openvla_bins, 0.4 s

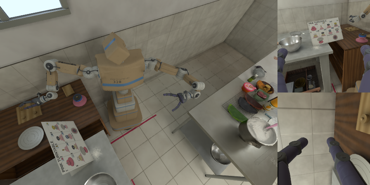R -969 125 1068, -90 42 -9, 12 44 89, 34, tips 0 -37 149, 0 13 157. L 242 77 993, -94 29 -18, -34 -79 51, 126, tips 0 75 146, 0 -74 147. Base. Camera 1235, 7 -52 -85

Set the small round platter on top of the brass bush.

128 127 128 128 128 128 53 128 132 127 128 128 128 129 127 128 128 128 128 255 128 128 128 128 128 128 96 140 153
